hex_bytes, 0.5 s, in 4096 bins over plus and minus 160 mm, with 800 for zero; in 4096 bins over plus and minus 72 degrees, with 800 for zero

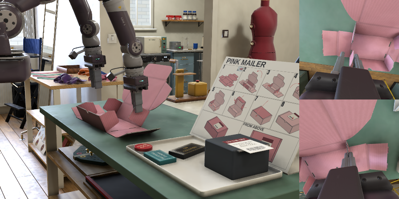R -42 285 1365, 9 100 3, 51 -3 -86, 2. L -212 219 1521, 9 100 5, 48 0 -88, 30. Base. Camera 357, 0 18 98, 100 0 0

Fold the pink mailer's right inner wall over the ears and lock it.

73880A8237FC980811FFF78A8498987DA7CBBA1527800800800
